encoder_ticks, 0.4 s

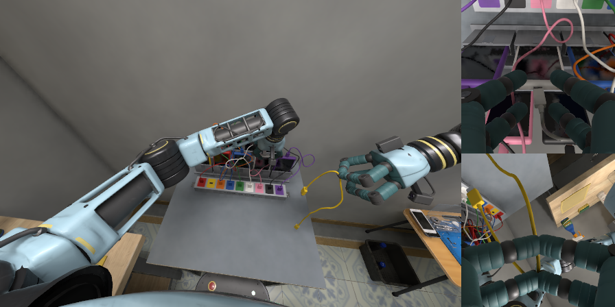R joints 32 92 -23 123 146 -78 -123, 332 -202 328, -16 78 -60, -84 21 50, 0, tips 19 -3 107, 19 5 108, -19 5 108, -19 -5 108. L joints 72 -4 -69 71 48 -97 -24, 535 -75 189, 30 0 -95, -1 100 0, 21, tips 19 19 131, 19 -18 131, -19 -19 131, -19 19 131. Torso joints 745. Base. Camera 132 7 623, 66 9 -75, 13 -99 0
2414,3090,1782,3446,3705,1166,644,0,19,-3,107,19,5,108,-19,5,108,-19,-5,108,2864,2008,1265,2860,2596,943,1776,21,19,19,131,19,-18,131,-19,-19,131,-19,19,131,745,0,0,2048

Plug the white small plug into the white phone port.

2414,3091,1782,3446,3705,1166,643,0,19,12,90,19,-18,79,-19,-18,78,-19,18,78,2861,2020,1264,2880,2595,941,1776,21,19,19,131,19,-18,131,-19,-19,131,-19,19,131,745,0,0,2048
